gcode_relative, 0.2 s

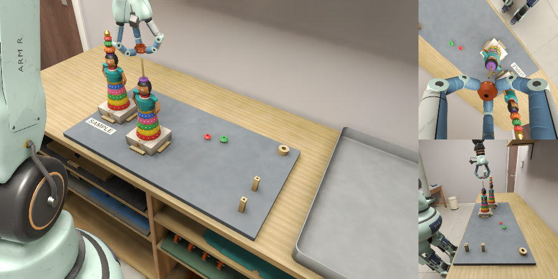R 435 157 324, 8 -7 -99, -27 96 -9, 28, tips 0 -23 132, 19 10 131, -19 11 132. Base. Camera -107 -354 678, 66 35 -67, 52 -85 7

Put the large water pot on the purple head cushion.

G91 G1 X-5.0 Y-5.0 Z-3.0 A0.0 B0.0 C0.0 S12.3
